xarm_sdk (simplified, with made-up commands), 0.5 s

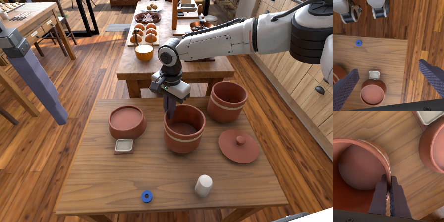R 552 -140 116, 2 1 -100, 82 57 2, 8. L 360 169 392, 0 0 -100, 0 100 0, 128. Base. Head -15 47. Camera 148 -21 589, 66 -18 -73, -26 -97 0
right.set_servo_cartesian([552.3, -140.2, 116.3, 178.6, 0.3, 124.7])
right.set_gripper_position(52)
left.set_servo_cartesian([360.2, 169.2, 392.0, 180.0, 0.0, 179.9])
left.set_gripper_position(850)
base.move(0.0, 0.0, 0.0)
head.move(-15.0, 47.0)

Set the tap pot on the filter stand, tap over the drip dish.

right.set_servo_cartesian([554.0, -131.5, 152.8, 179.9, 0.1, 159.2])
right.set_gripper_position(1)
left.set_servo_cartesian([359.6, 169.6, 391.9, 180.0, 0.0, 179.9])
head.move(-15.0, 46.9)
